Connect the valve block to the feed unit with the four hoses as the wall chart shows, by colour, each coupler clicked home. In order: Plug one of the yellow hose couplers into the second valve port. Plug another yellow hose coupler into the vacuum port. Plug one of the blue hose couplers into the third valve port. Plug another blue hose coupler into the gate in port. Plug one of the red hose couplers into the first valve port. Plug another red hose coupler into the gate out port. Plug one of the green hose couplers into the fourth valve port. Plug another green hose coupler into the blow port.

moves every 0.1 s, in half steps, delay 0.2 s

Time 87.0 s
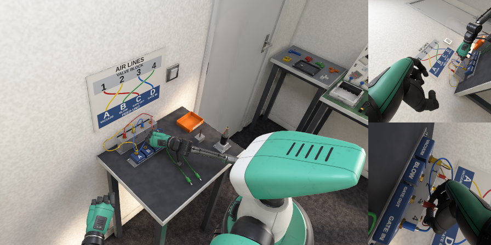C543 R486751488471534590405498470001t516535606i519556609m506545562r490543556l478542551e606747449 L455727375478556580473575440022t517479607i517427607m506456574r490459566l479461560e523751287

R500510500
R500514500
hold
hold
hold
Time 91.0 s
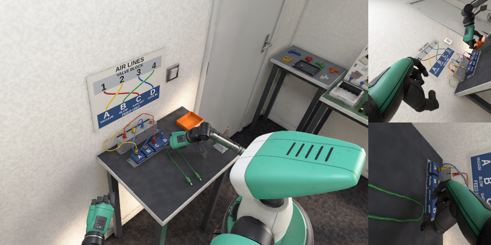C543 R516755471494591541403504478022t516521606i517573607m506544574r490540566l479539560e617744451 L455727375478556580473575440022t517479607i517427607m506456574r490459566l479461560e523751287

R564504445438484477500
R568506440439482480500
R574508434441478484500e530506481
R578516435445478484500e544500482
R561532450459482489500e540500481
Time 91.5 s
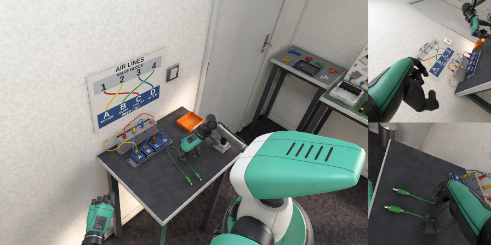C543 R531756457507600496407505465022t516521606i517573607m506544574r490540566l479539560e620745449 L455727375478556580473575440022t517479607i517427607m506456574r490459566l479461560e523751287

R536542472474488492500e525506478
R515534489e510506485
hold
R501502498498500499500
hold
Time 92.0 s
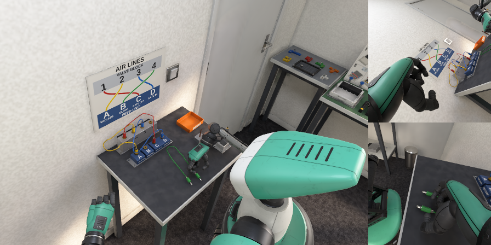C543 R544764445517593468413500451022t516521606i517573607m506544574r490540566l479539560e628746444 L455727375478556580473575440022t517479607i517427607m506456574r490459566l479461560e523751287

hold
R499514502t500503500i500497500
R499530502t501505500i501495500
R499538502498498499500
R500534500i501495500
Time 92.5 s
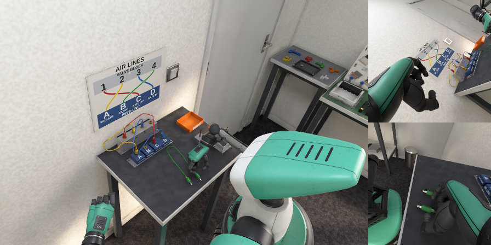C543 R544765445518593467413500451020t516522606i517571607m506544574r490540566l479539560e628747444 L455727375478556580473575440022t517479607i517427607m506456574r490459566l479461560e523751287

R500526500t500502500i500495500
R500520500i500495500
R500510500t500503500i500495500
Rt501503500i501495500
Rt500504500i500495500
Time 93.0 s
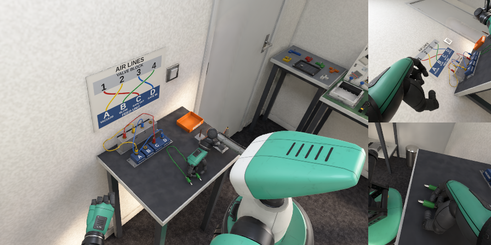C543 R544773445519592467413500451012t517527606i518563608m506544574r490540566l479539560e628747442 L455727375478556580473575440022t517479607i517427607m506456574r490459566l479461560e523751287

Rt500504500i500495500
Rt500504500i501495500
Rt500502500i500497500
Rt501507497i502493496m500500499r500500499l500500499
Rt502515492i503486490m500500497r500500497l500500497
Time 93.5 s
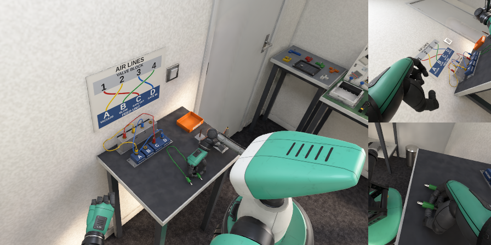C543 R544773445518593467413500451004t517532607i519557608m506544574r490540566l479539560e628747442 L455727375478556580473575440022t517479607i517427607m506456574r490459566l479461560e523751287

R500498500t503521487i505481485l501500497
R499480502501500503500m500500497r500500497
R494456505504500505500t503521487i505480486m500500497r500500497l501501498
R480424515513496513500m500500497l501500498
R468402526520492524500m500500497r500500497l500500498
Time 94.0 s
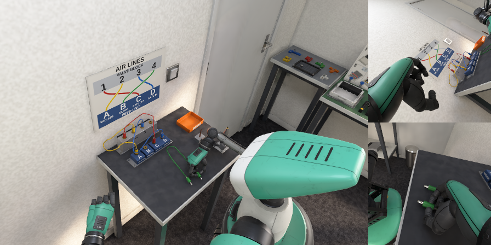C543 R544770445517593467413499451001t518534605i519556607m506544571r490540562l479539557e628747442 L455727375478556580473575440022t517479607i517427607m506456574r490459566l479461560e523751287

R456392536528486536500i505479486m500500497l500500498
R449398543536484544500t502520487m500500497r500501497l500500498
R443412548539484549500
R441430554541484550500m500500497r500501498l500501498
R438450562543482551500
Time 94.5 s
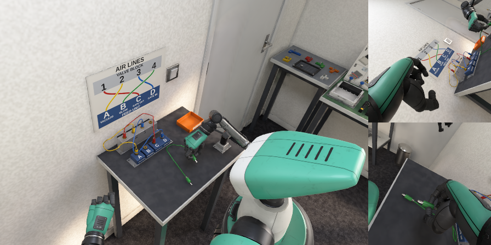C543 R533746455493599491420489441001t518535606i519556608m507544566r490540558l479540553e622744451 L455727375478556580473575440022t517479607i517427607m506456574r490459566l479461560e523751287

R437466568543482551500e474508499
R436482573542484553500m500501499r499501499l500501499
R435494577542484553500
R432502582542484553500
R428508584543484551500r500502499
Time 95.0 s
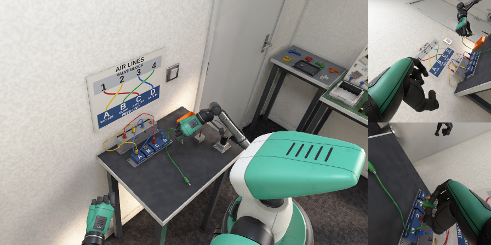C543 R515735473450584522437482424001t518535606i519556608m507545563r490542557l478541551e615743453 L455727375478556580473575440022t517479607i517427607m506456574r490459566l479461560e523751287

R424516591541484550500
R419522595537486545500
R414528594530488537500
R414530591522492527500
R424526576511496515500
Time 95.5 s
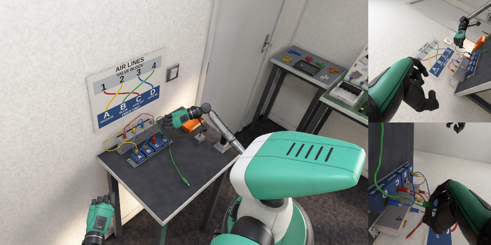C543 R497736494420549535454488412001t518535606i519556608m507545563r490543556l478541551e604745452 L455727375478556580473575440022t517479607i517427607m506456574r490459566l479461560e523751287

R437518556504500505500
R464510531
hold
Rt502522486i505478485
R501502498
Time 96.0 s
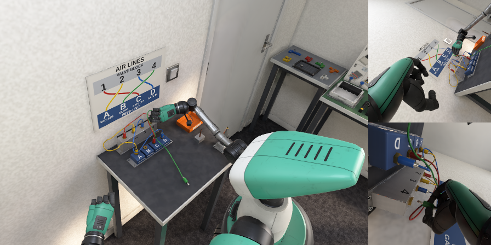C543 R480741511413535536459492409001t518535606i519556608m507545563r490543556l478541551e585737457 L455727375478556580473575440022t517479607i517427607m506456574r490459566l479461560e523751287

hold
hold
R496504499505500496500
R493510500512500493500
R493510503511500495500
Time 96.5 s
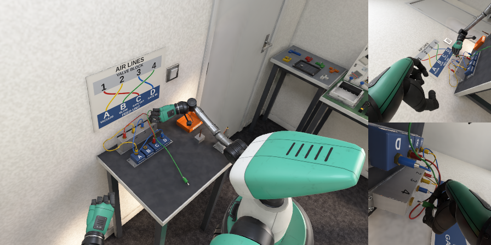C543 R480741511414535536459492409001t518535606i519556608m507545563r490543556l478541551e585737457 L455727375478556580473575440022t517479607i517427607m506456574r490459566l479461560e523751287

R495508504
hold
R499502502
R500504500
R500510500
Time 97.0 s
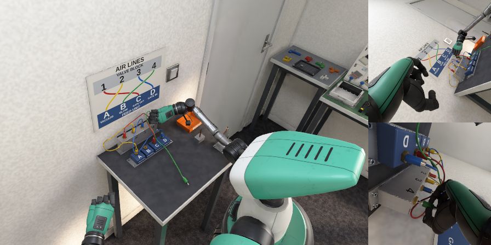C543 R478743512415536538459498409001t518535606i519556608m507545563r490543556l478541551e584736457 L455727375478556580473575440022t517479607i517427607m506456574r490459566l479461560e522751287

hold
R500506500501500498500
R500504500
hold
hold
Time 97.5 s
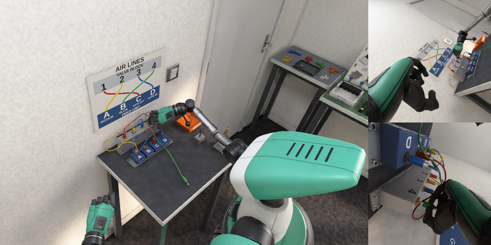C543 R478744512415536538459499409001t518535606i519556608m507545563r490543556l478541551e584737457 L455727375478556580473575440022t517479607i517427607m506456574r490459566l479461560e523751287

R500506500
R502512501
R501518503
R501524503
R499526504
R501530503
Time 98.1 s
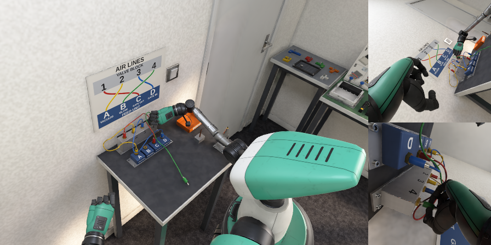C543 R478745512415536538459499409001t517535606i518556608m507545563r490543556l478541551e584737457 L455727375478556580473575440022t517479607i517427607m506456574r490459566l479461560e523751287

R499532504
R499536504
R498536506
hold
hold
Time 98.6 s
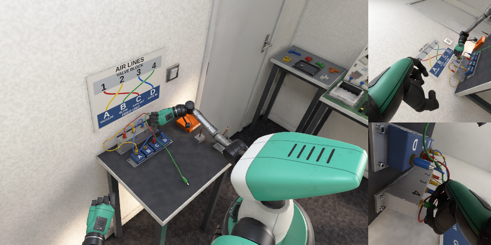C543 R478747512415535538459499409001t515535606i518557608m507545563r490543556l478541551e584737457 L456726374478556580473575440022t517479607i517427607m506456574r490459566l479461560e523751287

hold
R500532507
R502534508
R503536509
R502534508
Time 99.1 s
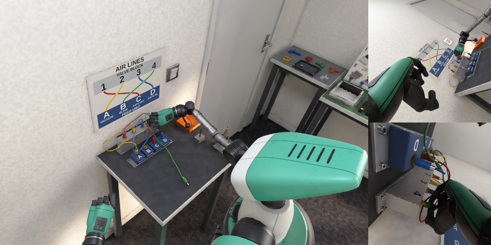C543 R478747512415535538458499409000t514535605i518557608m507545563r490543556l478541551e583737457 L456726374478556580473575440022t517479607i517427607m506456574r490459566l479461560e523751287

hold
hold
hold
R501520506
R501508503
R499500502
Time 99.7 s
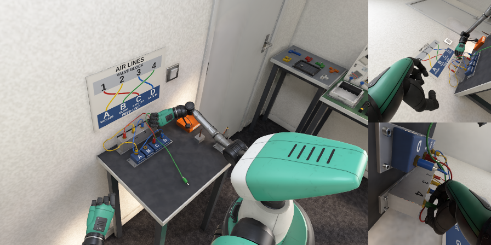C543 R478748512414535538459498409000t514536605i518557608m507545563r490543556l478541551e583737457 L456726374478556580473575440022t517479607i517427607m506456574r490459566l479461560e523751287

R500496500
R502496501
hold
hold
Rt504519488i504480486m500500501r500499501l500500501
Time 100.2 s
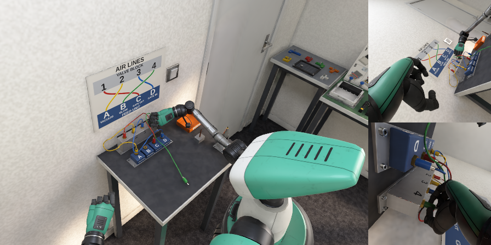C543 R478748512415537538459499409001t516535606i518557609m507545563r490543556l478541551e584737457 L455727375478556580473575440022t517479607i517427607m506456574r490459566l479461560e522751287

R502500501t503508496i502493494m500499505r500498503l501499503
Rt501492500i499510498m500499509r500499505l501498507
R506496499t500487501i498515499m500501507r500499505l500499504
R526476486497502498500t500487501i497516500m500500506l500499502
R552454470491502492500i498509501m500499504r500500502l500500502
R573438450483506479500i499502500r500500502
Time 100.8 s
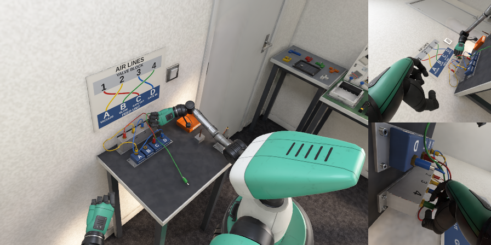C543 R479747512415536538458499409016t517526606i518568607m507545571r490541561l478540556e584737457 L455727375478556580473575440022t517479607i517427607m506456574r490459566l479461560e522751287

R582436433474510468500i500499500r500500502
R580450414466514457500r500500502l500500502
R571468403459516450500e545492512
R559490402457516446500r500499501l501500501
R549508403455516445500r500499501
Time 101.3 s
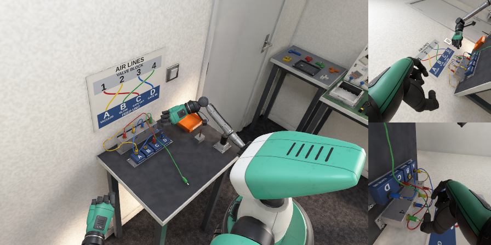C543 R498734496431563535449492414022t517521607i517573608m507543574r490541564l478539559e601740458 L455727375478556580473575440022t517479607i517427607m506456574r490459566l479461560e522751287

R543520406455518445500
R539528408455518445500
R539532408457518446500r500500501
R539536408457516446500
R542542403457516446500
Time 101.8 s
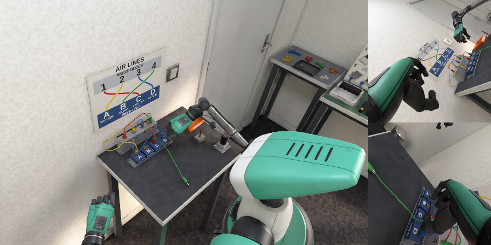C543 R511739471472595512432489428022t517521607i517573608m507543574r490540565l479539560e605738460 L455727375478556580473575440022t517479607i517427607m506456574r490459566l479461560e522751287

R546550401457516449500
R551562404463516455500e522534464
R550570413470512463500e532536457
R538574437481508475500
R523568463489504488500
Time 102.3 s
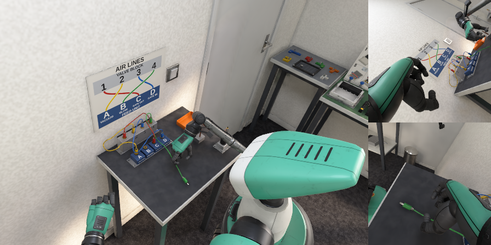C543 R524752445513597478419497441022t517521607i517573608m507543574r490540566l479539560e607742455 L455727375478556580473575440022t517479607i517427607m506456574r490459566l479461560e522751287

R511544483
R503516495
hold
hold
hold
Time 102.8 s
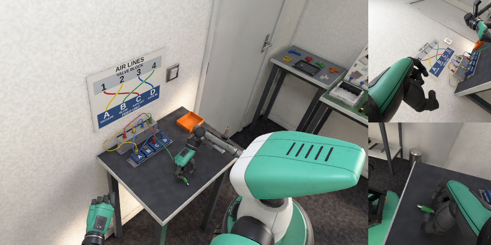C543 R529764437520593470418500443022t517521607i517573608m507543574r490540566l479539560e614747449 L455727375478556580473575440022t517479607i517427607m506456574r490459566l479461560e523751287

R499514502t500503500i500497500
R499530502498502499500t501505500i501495500
R498536499i501495500
R500532500i500495500
R500526500t500502500i500495500
R500520500t500502500i501495500
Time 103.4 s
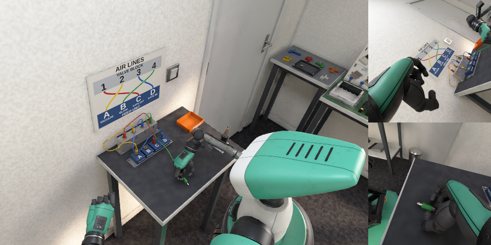C543 R528769437521593469417500444015t517525607i517568608m507543574r490540566l479539560e614748448 L455727375478556580473575440022t517479607i517427607m506456574r490459566l479461560e523751287

Rt500503500i501495500
Rt500503500i500495500
R500500500t500504500i500495500
Rt500504500i500495500
Rt500504500i501495500
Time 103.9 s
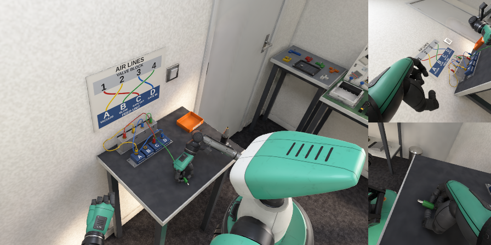C543 R528773437521593470417500444007t517529607i518560608m507543574r490540566l479539560e615748447 L455727375478556580473575440022t517479607i517427607m506456574r490459566l479461560e523751287

Rt500499499i500499499
Rt501507496i502492495m500500498r500500498l500500499
Rt502516491i503485489m500500497r500500497l500500497
Rt502519490i503484489m500500497r500500497
Rt502513493i502487492m500500497r500500497l501500497
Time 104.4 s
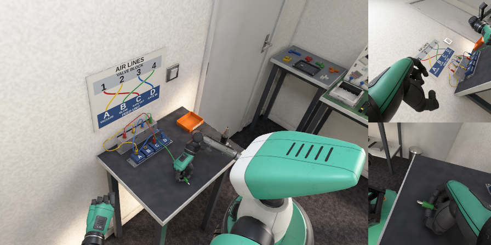C543 R528773437521593470417500444003t518532606i519557607m507543574r490540566l479540559e615748447 L455727375478556580473575440022t517479607i517427607m506456574r490459566l479461560e523751287

Rt501510496i501489495m500500497r500500497
R500498500t501509496i501490495m500500497r500500497l501501498
R500486500m500500497r500500497l500500498
R499470502502500504500m500500497l500500498
R493440507514498512500m500500497r500501497l500500498
